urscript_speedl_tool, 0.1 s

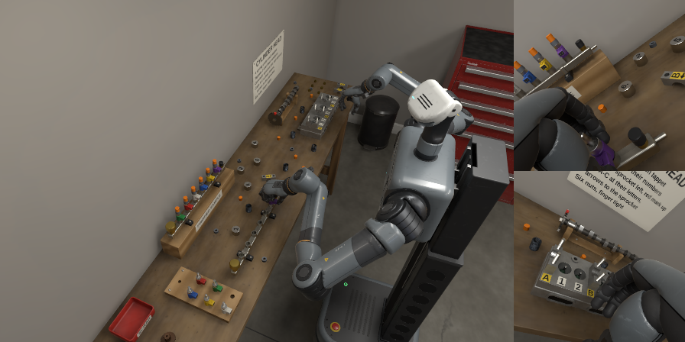R 412 1034 1433, -1 100 -1, -71 0 70, 36, tips 17 21 123, 26 73 125, 6 73 124, -13 40 66. L 58 1121 971, -7 99 8, 92 10 -39, 25, tips 17 -23 124, 25 -64 125, 6 -64 124, -14 -43 56. Base. Camera 1194, 0 71 71, 100 0 0

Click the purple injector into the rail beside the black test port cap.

speedl(in_tool([0.000, 0.000, 0.000, 0.00, 0.00, 0.00]), a=5) # right
rq_move(159) # right
set_thumb([0.000, 0.000, 0.000]) # right
set_index([0.000, 0.000, 0.000]) # right
set_middle([0.000, 0.000, 0.000]) # right
set_ring([0.000, 0.000, 0.000]) # right
speedl(in_tool([0.000, 0.000, 0.000, 0.00, 0.00, 0.00]), a=5) # left
rq_move(229) # left
set_thumb([-0.008, 0.029, 0.015]) # left
set_index([0.000, -0.015, 0.004]) # left
set_middle([0.000, -0.012, 0.014]) # left
set_ring([0.000, 0.000, 0.000]) # left
set_base([0.000, 0.000, 0.00])
